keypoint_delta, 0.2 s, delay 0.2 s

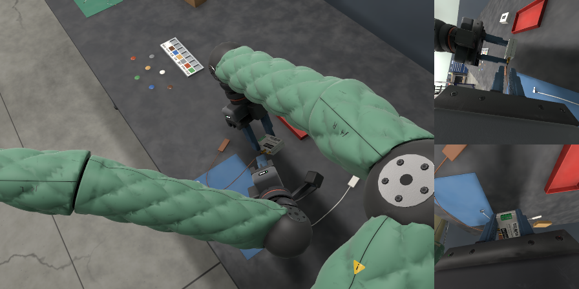R 48 717 461, 33 86 -39, 76 0 65, 39. L 42 687 378, -11 45 89, 34 85 -39, 12. Camera 802, -7 84 53, 100 9 0

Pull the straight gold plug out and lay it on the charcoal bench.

R500500500508500506494500493 L498515524501498502502497502
